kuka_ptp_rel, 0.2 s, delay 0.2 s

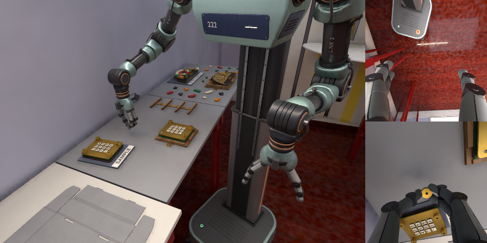R joints -25 46 106 41 -76 -86, 303 -426 77, 0 0 -100, -13 99 0, 10, tips 0 -15 145, 12 12 147, -12 12 146. L joints -28 4 128 4 -100 -75, 263 249 116, 0 0 -100, -21 98 0, 126, tips 0 75 145, 12 -74 147, -12 -74 147. Torso joints 924. Base. Camera 735 385 621, -59 -61 -53, -69 72 -6

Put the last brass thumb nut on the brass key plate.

R: PTP_REL {A1 -3.90, A2 -5.43, A3 5.33, A4 -6.30, A5 -1.82, A6 -19.79}
R: GRIP(0.0)
